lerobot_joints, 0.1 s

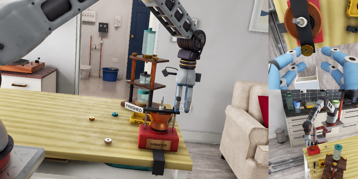R joints 51 47 76 0 57 -43, 654 -526 165, 0 -1 -100, 99 -12 0, 38, tips 18 -30 147, 18 25 146, -18 24 146, -18 -24 147. Torso joints 507. Base. Camera -230 -342 454, 96 0 -26, 3 -100 10
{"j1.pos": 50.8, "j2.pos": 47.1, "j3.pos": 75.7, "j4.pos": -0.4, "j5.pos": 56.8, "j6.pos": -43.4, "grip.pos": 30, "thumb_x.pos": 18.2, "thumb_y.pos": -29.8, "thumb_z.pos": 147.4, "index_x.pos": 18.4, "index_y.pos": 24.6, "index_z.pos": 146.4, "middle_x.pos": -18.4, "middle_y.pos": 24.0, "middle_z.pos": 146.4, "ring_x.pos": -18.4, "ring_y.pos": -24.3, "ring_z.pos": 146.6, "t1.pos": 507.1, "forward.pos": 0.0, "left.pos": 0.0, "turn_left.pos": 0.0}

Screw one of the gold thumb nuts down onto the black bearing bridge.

{"j1.pos": 48.5, "j2.pos": 44.5, "j3.pos": 81.0, "j4.pos": -0.3, "j5.pos": 54.0, "j6.pos": -41.1, "grip.pos": 27, "thumb_x.pos": 18.3, "thumb_y.pos": -24.4, "thumb_z.pos": 146.6, "index_x.pos": 18.4, "index_y.pos": 24.7, "index_z.pos": 146.4, "middle_x.pos": -18.4, "middle_y.pos": 23.7, "middle_z.pos": 146.4, "ring_x.pos": -18.4, "ring_y.pos": -23.8, "ring_z.pos": 146.4, "t1.pos": 507.0, "forward.pos": -0.1, "left.pos": -0.1, "turn_left.pos": 0.0}
